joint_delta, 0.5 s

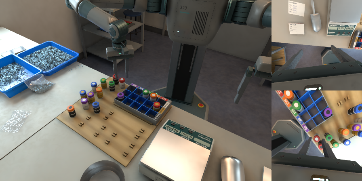R joints 104 58 -110 131 -90 79 37, 457 -282 89, 0 0 -100, 56 -83 0, 46. L joints 106 49 -93 98 -78 97 -130, 608 309 237, 0 0 -100, 0 -100 0, 128. Torso joints 597. Base. Camera 1166 76 689, -69 -27 -67, -36 93 0

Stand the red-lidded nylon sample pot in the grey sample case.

R477494478496465475507500 L499500500501499499500500 T501 B500500500
